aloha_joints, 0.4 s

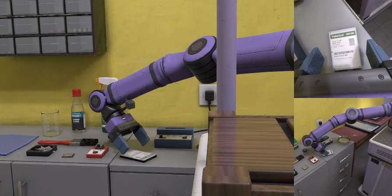R joints -44 92 48 33 -48 111 8, 641 514 43, -33 -63 -70, -89 46 0, 94. Camera -556 252 413, 97 18 -18, 17 -98 -3
[-0.772, 1.614, 0.834, 0.584, -0.834, 1.936, 0.136, 1.00]

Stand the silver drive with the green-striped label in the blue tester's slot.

[-0.779, 1.639, 0.822, 0.567, -0.836, 1.917, 0.126, 1.00]
